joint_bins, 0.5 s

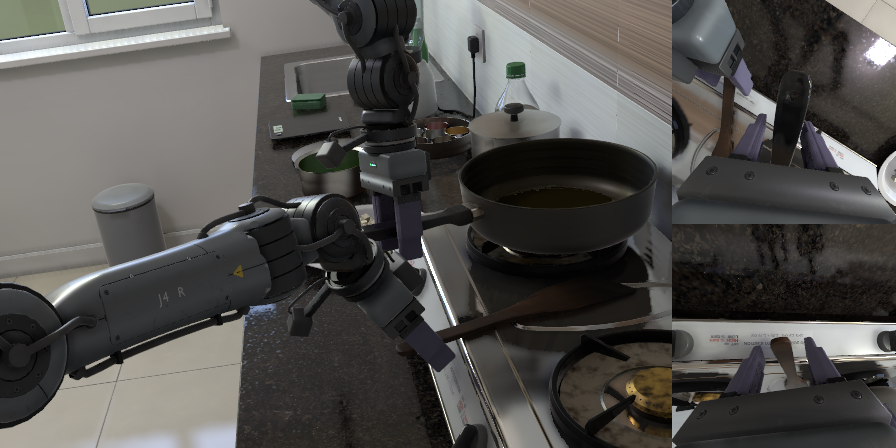R joints 17 3 -52 77 7 -59 31, 507 49 153, 51 15 -85, -28 96 0, 56. L joints 80 33 -113 83 -53 3 160, 500 175 221, -2 -19 -98, -34 92 -17, 48. Torso joints 667. Camera 408 -734 672, 2 91 -41, 99 -7 -12

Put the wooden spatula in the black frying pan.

128 128 128 127 128 129 128 152 128 128 128 128 128 128 128 3 128
